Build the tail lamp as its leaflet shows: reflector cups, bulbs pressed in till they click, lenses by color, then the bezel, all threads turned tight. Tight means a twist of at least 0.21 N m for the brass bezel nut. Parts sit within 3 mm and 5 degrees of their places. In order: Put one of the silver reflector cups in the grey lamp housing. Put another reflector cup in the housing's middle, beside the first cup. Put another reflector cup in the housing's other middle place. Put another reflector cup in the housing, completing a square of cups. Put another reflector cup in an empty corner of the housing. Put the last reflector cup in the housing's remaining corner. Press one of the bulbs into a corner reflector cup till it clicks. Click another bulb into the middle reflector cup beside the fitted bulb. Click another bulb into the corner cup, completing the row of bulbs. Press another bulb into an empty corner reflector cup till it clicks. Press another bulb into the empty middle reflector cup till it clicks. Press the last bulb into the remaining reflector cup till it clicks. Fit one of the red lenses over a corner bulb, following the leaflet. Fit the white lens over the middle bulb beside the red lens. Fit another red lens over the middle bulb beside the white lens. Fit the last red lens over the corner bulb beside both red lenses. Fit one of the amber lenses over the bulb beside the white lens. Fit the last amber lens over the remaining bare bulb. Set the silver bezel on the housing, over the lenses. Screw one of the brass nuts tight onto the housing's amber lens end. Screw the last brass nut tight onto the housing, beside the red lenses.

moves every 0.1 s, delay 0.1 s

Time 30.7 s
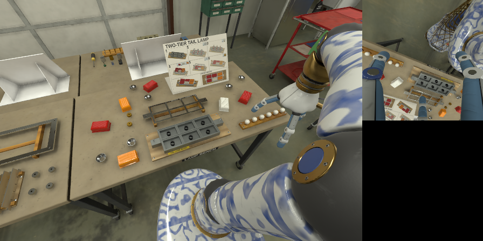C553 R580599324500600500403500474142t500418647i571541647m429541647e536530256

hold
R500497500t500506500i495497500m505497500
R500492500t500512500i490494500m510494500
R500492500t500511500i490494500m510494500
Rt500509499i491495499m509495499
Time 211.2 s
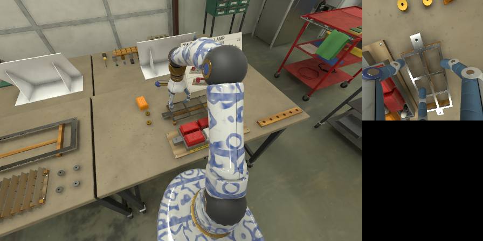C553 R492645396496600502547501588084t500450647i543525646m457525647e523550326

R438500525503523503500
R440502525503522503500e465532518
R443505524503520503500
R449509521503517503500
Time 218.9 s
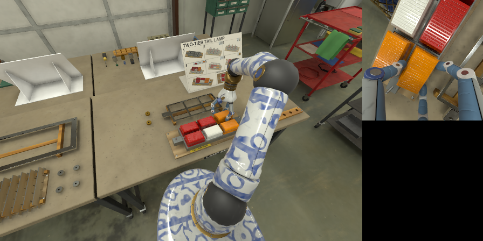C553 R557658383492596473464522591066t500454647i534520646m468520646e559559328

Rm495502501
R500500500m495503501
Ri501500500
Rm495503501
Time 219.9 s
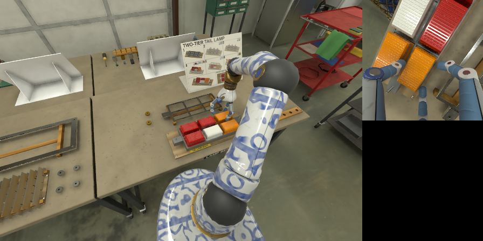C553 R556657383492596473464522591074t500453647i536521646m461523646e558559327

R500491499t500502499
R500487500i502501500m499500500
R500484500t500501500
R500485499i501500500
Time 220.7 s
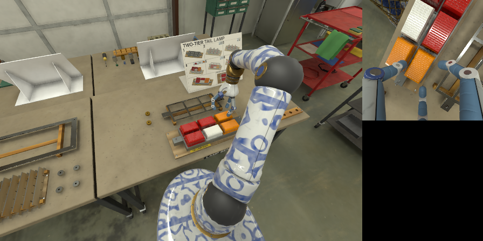C553 R556648383492596474464522591073t500455647i538522646m461523646e557555325

hold
Ri501501501
Rt500490501i510505501m491505501
Rt500468499i528516499m472516499
Rt500449489i543525491m454526490
Rt500449481i543525484m455526483
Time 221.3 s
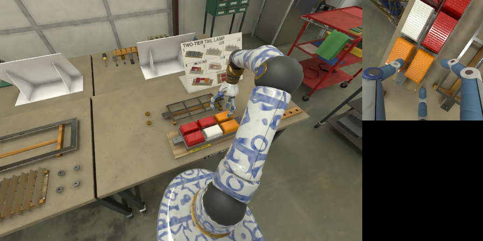C553 R556648382492596473464522591097t500443648i549528648m451528648e557555324

Rt500468483i532518482m469518482
Rt500485489
Rt500496496
Rt500498496
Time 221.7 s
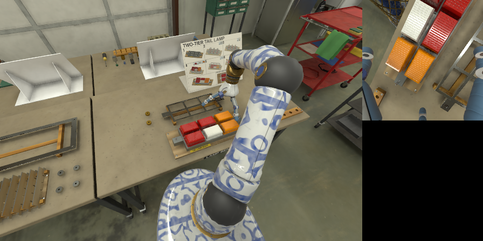C553 R556648382492596473464522591142t500395632i593554631m407554630e557555325

Rt500499498
hold
R499498501500501500500t500502502i497499502m503498502
R491490503500506499500t500509508i492496506m508495506
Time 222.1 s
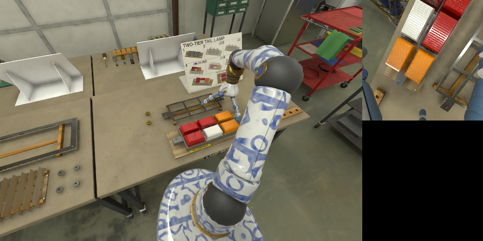C553 R556648382492596473464522591142t500391628i595555629m406554630e557555325

R482482507500512498500t500511509i489494508m511493508
R471484511500521497500t500512509i490494508m511494509
R464491514500530496500t500507505i491495507m509495507
R462497514500534496500t500505503i493496505
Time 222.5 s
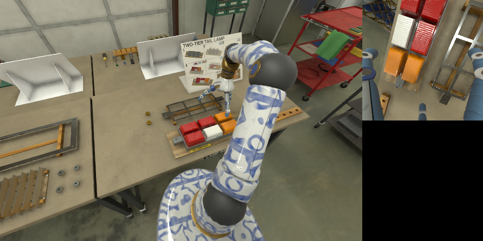C553 R547642386489596476486523596142t500404638i584549637m417548639e553554325

R464499513499535497500t500504503
R466500513499535498500t500502501i495497503m505497503
R467501513498535498500i499499501m501500501
R467502512498534498500t500501500i498498501m502499501e488502504
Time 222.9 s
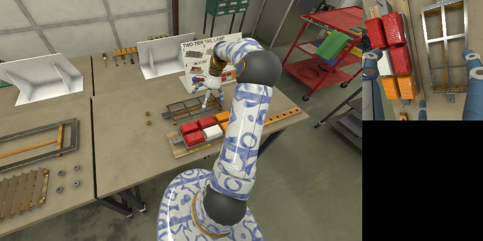C553 R532642392483597481536524590142t500408641i578545642m423545642e545553327

R467504512497535498500t500501501i501500500m499501499
R466508512497535499500
R467513513497533500500
R473519510497528500500
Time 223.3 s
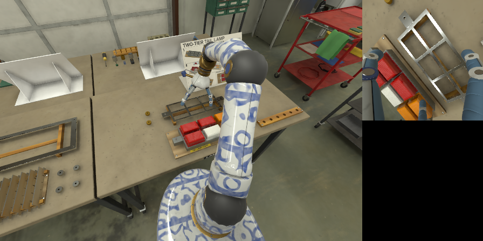C553 R518644398478597486576526560142t500409641i579545642m422545642e539554330

R481523507497523500500m499500500
R487522504499514500500
R492518503500507500500
R495510502
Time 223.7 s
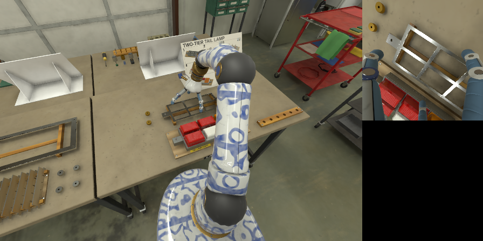C553 R510653401475596490589527535142t500409642i579545642m421545642e535558333

hold
hold
hold
R502507500
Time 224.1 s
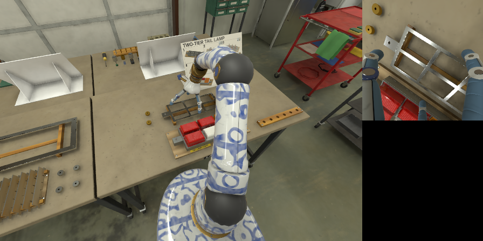C553 R509655401475596490590527534142t500409642i579545642m421545642e534559334

R503514501
R502518501
R501517501t500503502i496498502m504498502
R501515500t500509505i491495505m509495505
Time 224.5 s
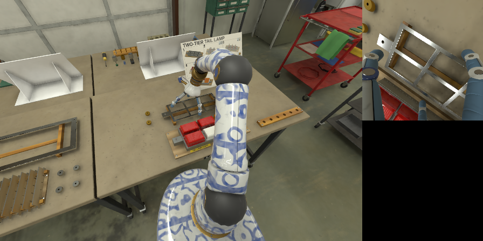C553 R510660401475596490590527535142t500409642i579545642m421545642e535561336

R501511500t500512504i488494504m511493504
R501505500t500510503i490495503m510494503
Rt500506501i502502499m498502499
hold
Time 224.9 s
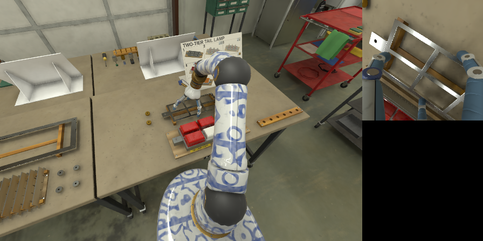C553 R511664401475596490590527535142t500422646i573540644m428540645e535563338

R499500500500500501500t500503500
R500500500t500506500i502502499m498502499
Rt500509500m498501499
Rt500508500
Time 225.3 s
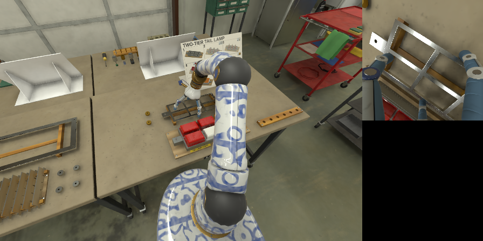C553 R510664401474596490590528535142t500428647i576544644m424544644e535563338

Rt500506500
Rt500504500
hold
Rt500496501i491495504m508495504
Rt500492500i497499502m502499502
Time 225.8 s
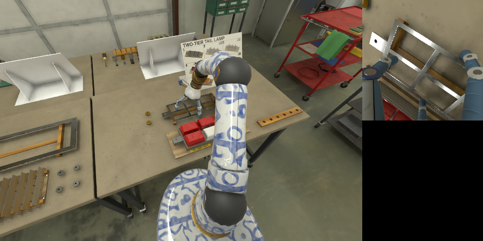C553 R510664401474596490590528535142t500436647i577544643m423544643e535563338

Rt500499500i494497503m506497503
Rt500504500i498499501m503499501
Rt500508502i484491506m516491506
Rt500517502i471484507m529484507
